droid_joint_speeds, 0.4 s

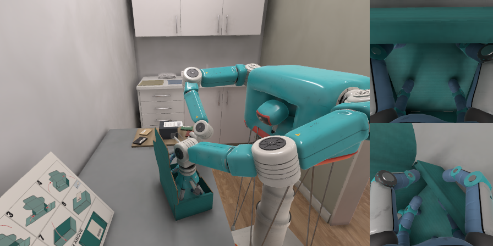R joints 89 28 -108 101 32 -64 -58, 528 -64 870, 71 6 -70, -70 7 -71, 40, tips 0 -29 123, 29 0 123, 0 24 120, -29 0 123. L joints 75 23 -83 72 -99 74 114, 491 68 815, 0 0 -100, 65 76 0, 85, tips 0 50 123, 51 0 123, 0 -49 123, -48 0 123. Torso joints 457. Base. Camera 647 620 1374, -24 -89 -40, -96 27 -1

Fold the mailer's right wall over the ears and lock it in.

[0.00, -0.01, -0.02, -0.01, -0.02, 0.02, -0.03, 0.47, 0.000, -0.011, 0.000, 0.011, 0.000, 0.000, 0.000, 0.032, 0.001, -0.011, 0.000, 0.000, 0.00, 0.00, 0.00, 0.00, 0.00, 0.00, 0.00, 0.33, 0.000, 0.000, 0.000, -0.002, 0.000, 0.002, 0.000, -0.003, 0.002, -0.003, 0.000, 0.000, 0.000, 0.000, 0.000, 0.000]
